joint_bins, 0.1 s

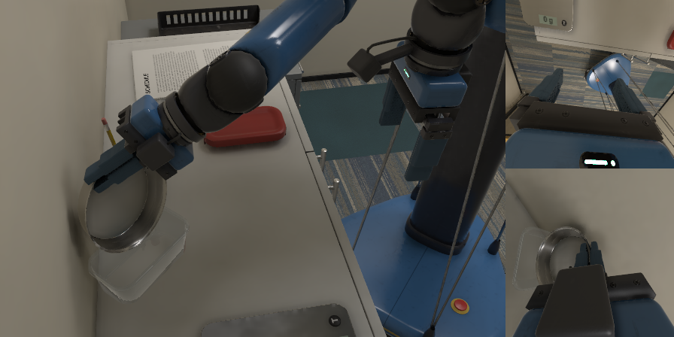R joints 0 26 59 -50 -46 -14, 732 -335 217, 65 -55 -53, 26 -49 83, 7. L joints -29 21 95 2 -114 162, 492 -18 266, 1 -4 -100, -74 -67 2, 94. Torso joints 845. Camera 1016 107 707, -59 -41 -70, -57 82 1

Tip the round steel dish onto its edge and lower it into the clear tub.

127 126 125 117 132 144 0 128 128 128 128 128 128 255 128
